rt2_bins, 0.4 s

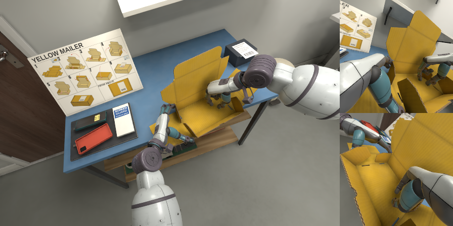R 747 -65 802, 0 0 -100, 76 65 0, 4, tips 22 41 152, 24 77 153, 8 54 91. L 722 103 803, 15 -81 -56, -98 -5 -20, 119, tips 22 31 142, 30 -148 142, 6 -147 143. Base. Camera 377 206 1426, 55 -8 -83, -33 -94 -12

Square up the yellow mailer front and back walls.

0 128 128 128 128 128 128 231 128 128 128 128 128 128 128 128 128 130 122 135 128 146 143 0 128 128 128 128 129 129 128 128 128 128 128 128
